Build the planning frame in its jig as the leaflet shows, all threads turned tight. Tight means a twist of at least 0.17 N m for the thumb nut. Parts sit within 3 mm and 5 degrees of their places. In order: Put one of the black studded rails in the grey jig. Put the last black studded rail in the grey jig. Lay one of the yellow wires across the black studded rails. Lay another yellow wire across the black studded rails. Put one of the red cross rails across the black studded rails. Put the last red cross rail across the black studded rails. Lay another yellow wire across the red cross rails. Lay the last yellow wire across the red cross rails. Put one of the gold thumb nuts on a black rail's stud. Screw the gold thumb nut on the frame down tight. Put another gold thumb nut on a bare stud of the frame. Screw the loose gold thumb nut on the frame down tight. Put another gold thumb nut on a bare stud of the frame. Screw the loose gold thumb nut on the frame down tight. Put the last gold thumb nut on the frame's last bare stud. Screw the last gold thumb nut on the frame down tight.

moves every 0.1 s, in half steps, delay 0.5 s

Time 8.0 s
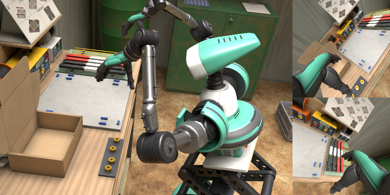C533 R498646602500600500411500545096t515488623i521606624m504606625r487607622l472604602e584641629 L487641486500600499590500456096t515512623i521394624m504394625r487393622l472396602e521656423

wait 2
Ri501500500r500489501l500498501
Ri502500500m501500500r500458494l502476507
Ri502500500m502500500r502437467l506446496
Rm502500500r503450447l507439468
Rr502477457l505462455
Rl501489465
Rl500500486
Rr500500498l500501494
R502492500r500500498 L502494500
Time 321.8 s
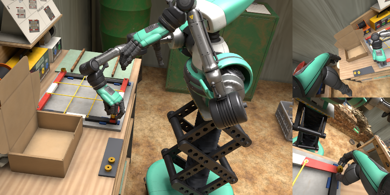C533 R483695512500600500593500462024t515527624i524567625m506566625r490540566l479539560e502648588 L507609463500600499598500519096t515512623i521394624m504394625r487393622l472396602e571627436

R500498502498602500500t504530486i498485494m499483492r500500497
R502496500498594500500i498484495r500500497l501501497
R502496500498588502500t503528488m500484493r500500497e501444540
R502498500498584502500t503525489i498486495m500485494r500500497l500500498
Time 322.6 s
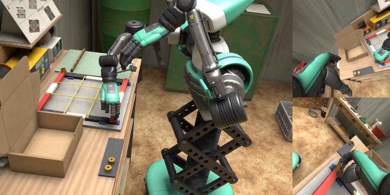C533 R483695512499600501512501401014t515534623i524563625m505563624r490540562l479539556e497643617 L507609463500600499598500519096t515512623i521394624m504394625r487393622l472396602e571627436

R502498498500608502500t501513496
R502498498500608502500t502513496i498493498r499501499l500501499e508498411
R502498498500608500500m499492497
R502498498502592500500r500501499l500501499
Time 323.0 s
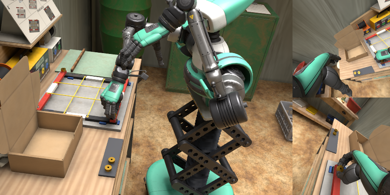C533 R483695512499600501452501412015t515533623i524563625m505563625r490540559l479540553e497637618 L507609463500600499598500519096t515512623i521394624m504394625r487393622l472396602e571627436

R502498500502562500500t503515495m500491496r500502499e516502441
R502498500502542502500
R502498502502536500500t503516495i499492497
R502498500500536500500t502517494i499491497m500490496
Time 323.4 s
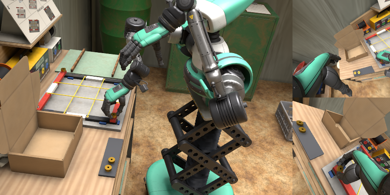C533 R484695512499600500404499473016t514532624i524563625m506563625r490541557l478541552e498637604 L507609463500600499598500519096t515512623i521394624m504394625r487393622l472396602e571627436

R502498500500536500500
R500498500500550500500t502518494e519504457
R500498498500578500500e532504438
R502498498500576500500
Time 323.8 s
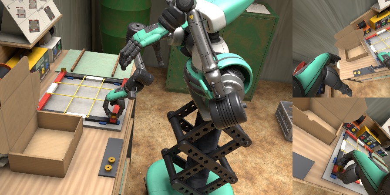C533 R484695512499600500403499524016t515532624i523563625m506563625r490542556l478542551e501639591 L507609463500600499598500519096t515512623i521394624m504394625r487393622l472396602e571627436

R502498500500540500500e518502469
Rt503516495
R500498502
hold
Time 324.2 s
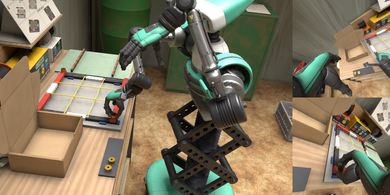C533 R484695512499600500415499552015t515532623i524563625m506563625r490543556l478542551e504641583 L507609463500600499598500519096t515512623i521394624m504394625r487393622l472396602e571627436

hold
R500498500500494500500t502512496i498494498m499493497
R500498500500488500500t501504499i499498499m500498499
R500498500500488500500t500499500i500501500m500501500
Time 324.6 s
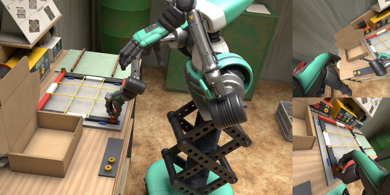C533 R484695511500600500438499578015t515532624i524563625m507563625r490543556l478542551e508641575 L507609463500600499598500519096t515512623i521394624m504394625r487393622l472396602e571627436

R500498502500488500500t500499500
R500498502500478500500t499499500i500502500m500502500
R502498502502464500500t499498500i500502500m500502500
R500498502500436500500t499496500i500504500m500504500
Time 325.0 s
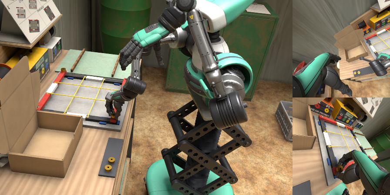C533 R484695511500600500436500577016t515532624i524563625m506563625r490543556l478542551e508641576 L507609463500600499598500519096t515512623i521394624m504394625r487393622l472396602e571627436

R500500504500410500500i500502500e466492579
R500500504500398500500i500502500r500498502l500499501
R500500504500396498500t500498500m500501500r500498506l501498506
R500498502500394498500i500501500r500500505l500499504
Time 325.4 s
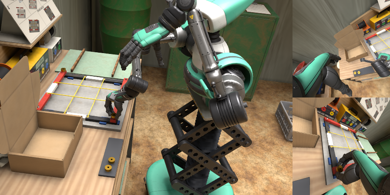C533 R484695511500600500428500569020t516530624i524565625m506565625r490543556l478542551e506640579 L507609463500600499598500519096t515512623i521394624m504394625r487393622l472396602e571627436

R500498502500394498500r500499503l500499503e487498593
R500500502500396498500i499501501r500500502l500500502
R498500502500398498500r500500502
R498500500498402498500r500500502e500510554
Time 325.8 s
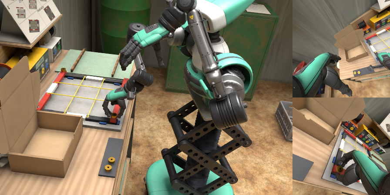C533 R484695512499600501401499515027t515526624i524568625m506569625r490542556l478541551e500638593 L507609463500600499598500519096t515512623i521394624m504394625r487393622l472396602e571627436

R496500500498408498500r500500502l500500502
R496500500500412498500r500500502
R496498500500414498500r500500502
R498500498500412498500l501500501
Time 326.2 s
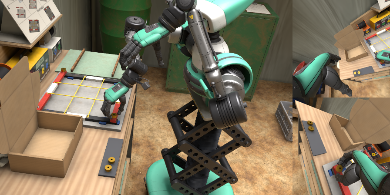C533 R484695512499600502420500440029t515525624i524569625m506569625r490541562l478540556e497638612 L507609463500600499598500519096t515512623i521394624m504394625r487393622l472396602e571627436

R498500498500406498500
R498500498500400498500
R500500498500396498500l500499501e510516411
R500500498500394500500
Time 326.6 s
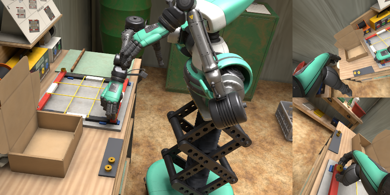C533 R484695513499600502478501403029t515525624i523569626m506569625r490541564l478540558e497641620 L507609463500600499598500519096t515512623i521394624m504394625r487393622l472396602e571627436

R500498498500394500500e529482380
R502500500500404500500
R502498500500442500500
hold
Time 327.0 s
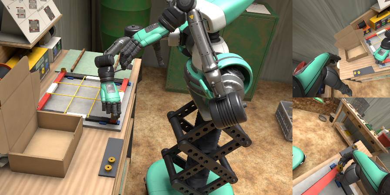C533 R483695512499600501545501411029t515525624i523569626m506569625r490541566l479540559e497650611 L507609463500600499598500519096t515512623i521394624m504394625r487393622l472396602e571627436

hold
hold
hold
Ri500498500m500499500
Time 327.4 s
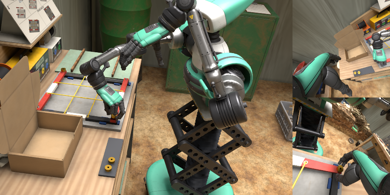C533 R483695512500600499594500467029t515525624i523569626m506569625r490541566l478539560e503648587 L507609463500600499598500519096t515512623i521394624m504394625r487393622l472396602e571627436

R500498496500498502500t500504501i500493500m500495500
R500498494500496502500
R500500496500504502500t500505500m500495500
R498500500500520500500i500496499m500499499
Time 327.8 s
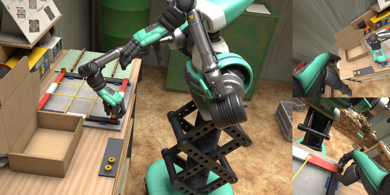C533 R483695512500600500597500475029t515525624i523569626m506569625r490541566l478539560e504647583 L507609464500600499598500519096t515512623i521394624m504394625r487393622l472396602e571627436

R498502502500554500500t501510497i499493498m500496498r500500499l501501498e469506572
R498502502500586502500t502516495i499490497m500494497r500500497
R500500504498602500500t502517494i498489496m500493497l501500497
R500498504496606500500t503516495i498488496r500500497l501500497e480494616
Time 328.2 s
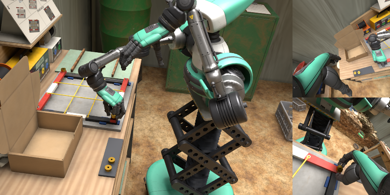C533 R483695511499600500597501476023t515527625i524565626m506565625r490541566l478539560e505647581 L507609463500600499598500519096t515512623i521394624m504394625r487393622l472396602e571627436

R502498502498604500500t504517495i498487496m499493498r500500497
R502498500498600500500t504517494m499492497r500500497l500500498
R504498500496592500500r500500497l500500498e500450550
R504498500496584502500t505516495i498489497m500495498l500500498
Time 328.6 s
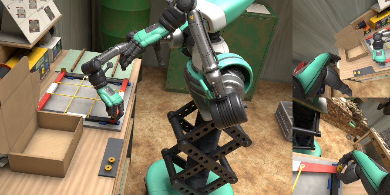C533 R483695511498600501582502442016t514532624i524564626m506562624r490541564l479539558e500648595 L507609463500600499598500519096t515512623i521394624m504394625r487393622l472396602e571627436

R504498500498582502500t505513496i498491497m500496499r500501497l500501498e501472510
R506500498500588500500t505512497m500497499l500501498e498522494
R504500498500594500500t505510498i498492498m500497499e498540476
R504498498498602502500i498493498r499501499l500501499
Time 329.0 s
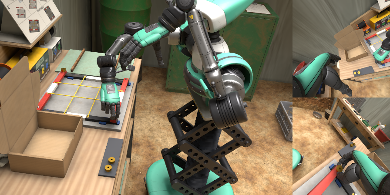C533 R483695512499600501519502402015t513532624i524562626m506561624r490541561l479539555e497644615 L507609463500600499598500519096t515512623i521394624m504394625r487393622l472396602e571627436

R504498496500606502500t505509498m500498499r499501499l500501499
R504500494500608502500t505508498i499494498
R504500494500610502500t505507498m500499499r500501499e513492401
R504498496500610502500
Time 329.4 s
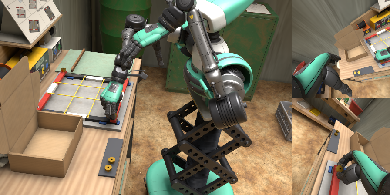C533 R483695512499600501456500410015t513531624i524562626m506561624r490541558l479540553e497640619 L507609463500600499598500519096t515512623i521394624m504394625r487393622l472396602e571627436

R504498496502608502500t505509498e529506398
R502498496502608502500t505512497i498492498m500497499
R502498496502608502500t505515496i498491497m500495499e543502405
R502498496500578502500e533488435
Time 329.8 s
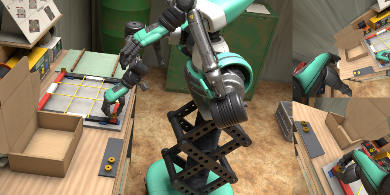C533 R483695512500600500406500466016t513531624i524563626m506561624r490542556l478541551e498643606 L507609464500600499598500519096t515512623i521394624m504394625r487393622l472396602e571627436

R500498498500534502500t505513496m500496499
Rt505511496i499491497
R500498498t505510497m500497498
Rt504509498i499493498m500498499
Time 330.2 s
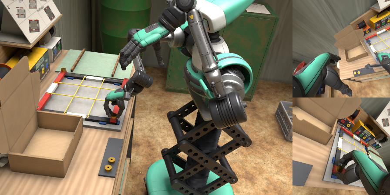C533 R484695511499600500411499545016t514530624i524563626m506561624r490543556l478541551e503644585 L507609463500600499598500519096t515512623i521394624m504394625r487393622l472396602e571627436

R500498498500496498500t502504499i499497499m500499500
R500498498502488498500t499500500i500501500m500500501
R500500498502486500500t500499500i500501500m500501500
R500500498500488500500t500498500i500501500m500502500
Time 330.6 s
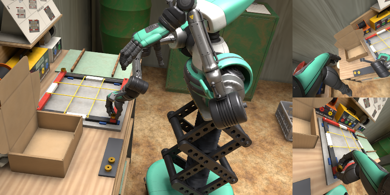C533 R484695511498600500432499573016t514531624i524563626m506561624r490543556l478541551e507643577 L507609463500600499598500519096t515512623i521394624m504394625r487393622l472396602e571627436

R502498500500482498500t501498500i500502500m500502500
R502498502500470498500t500496500i500504500m500504500
R500500502500442500500t501496500i500505499m500506500r500500503l500500503e477480548
R500500502500410500500m501506500r500499504l500499503
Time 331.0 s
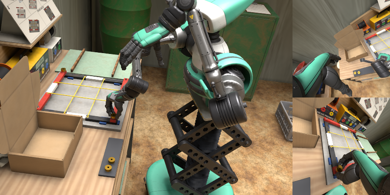C533 R484695511499600500429499570018t514530624i524564626m506562625r490543556l478541551e507643578 L507609463500600499598500519096t515512623i521394624m504394625r487393622l472396602e571627436

R500498504502392500500i500501499r500498507l501498506
R500498504502388500500i500500501m500501500r500499504e473484602
R500498504500386498500i500499500m500499500r500501503l500500503
R500500502500386498500r500500502l500500502e489494597
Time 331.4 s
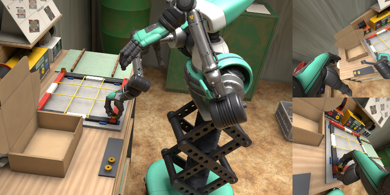C533 R484695511499600500419499559023t514527624i524567626m506565625r490543556l478541551e505642581 L507609463500600499598500519096t515512623i521394624m504394625r487393622l472396602e571627436

R498500502500392498500r500500502
R498498502500400498500e499504562
R496500502500408498500r500499501l500500501e501502542
R494500500500412498500r500499501
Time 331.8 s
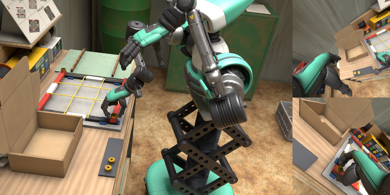C533 R484695511498600501401499488030t515525624i524570625m506571625r490541562l479539557e499637599 L507609463500600499598500519096t515512623i521394624m504394625r487393622l472396602e571627436

R496498498498416498500
R498500500498416498500
R496498500500414500500e500558474
R498500498500410500500
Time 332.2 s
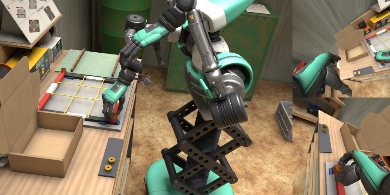C533 R484695512499600501440500420030t515525624i524569625m506570625r490541565l478539559e497637616 L507609463500600499598500519096t515512623i521394624m504394625r487393622l472396602e571627436

R498502498502402498500
R498500498502392500500
R502500498500386500500
R502500498500392500500e531468373
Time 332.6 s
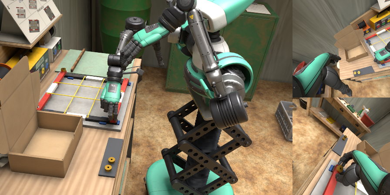C533 R483695512499600501500501400030t515525624i524569625m506570625r490540566l478539559e497642619 L507609463500600499598500519096t515512623i521394624m504394625r487393622l472396602e571627436

R502498500500432500500
hold
hold
R498498502502500502500
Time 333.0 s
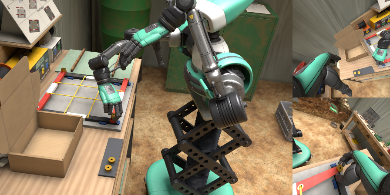C533 R483695512499600501567501425030t515525624i524569625m506570625r490540566l478539559e498651603 L507609463500600499598500519096t515512623i521394624m504394625r487393622l472396602e571627436

hold
hold
R500500498500498500500t500502500i500499500m500498500
R500500498500496500500t500504500i500496500m500496500
